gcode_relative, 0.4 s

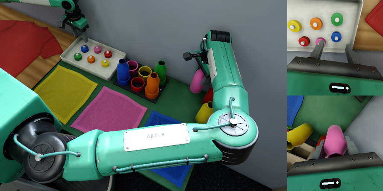R 650 -414 152, 0 0 -100, 63 78 1, 54. L 563 205 107, 0 0 -100, 1 100 0, 60. Base. Camera 76 -476 841, 44 26 -86, 56 -83 4

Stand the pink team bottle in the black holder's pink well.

T1 G91 G1 X-6.4 Y0.8 Z53.0 A0.2 B-3.1 C1.2 S50.3
